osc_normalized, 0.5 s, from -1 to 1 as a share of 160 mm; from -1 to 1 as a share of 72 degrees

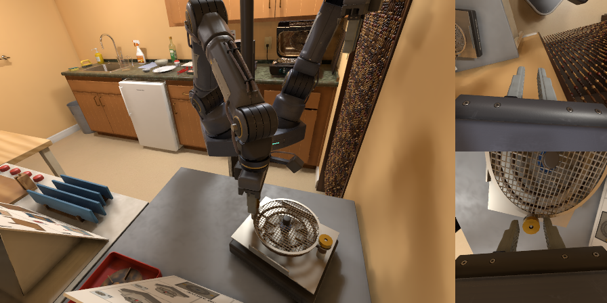R 535 -160 132, 0 0 -100, 84 -54 0, 38. L 362 160 442, 0 0 -100, -61 79 0, 20. Base. Camera 884 -286 539, -82 15 -56, 22 97 -6

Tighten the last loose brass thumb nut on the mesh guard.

[-0.132, 0.031, 0.419, 0.000, 0.001, 0.190, 0.31, 0.000, 0.000, 0.000, 0.000, 0.000, 0.000, 0.64, 0.000, 0.000, 0.000]
